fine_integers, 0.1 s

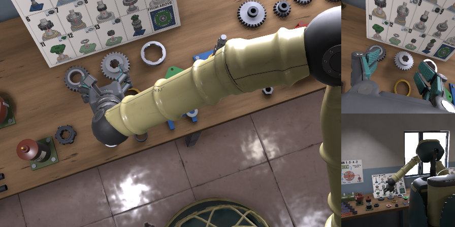R 708 165 863, 71 -1 -71, 0 -100 1, 95. Base. Camera 377 84 1822, 19 -6 -98, -32 -95 0
70793,16502,86312,28954,37,11965,9465,0,0,0

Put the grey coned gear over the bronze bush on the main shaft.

73913,20925,86192,28980,92,12079,9464,-4,2,0
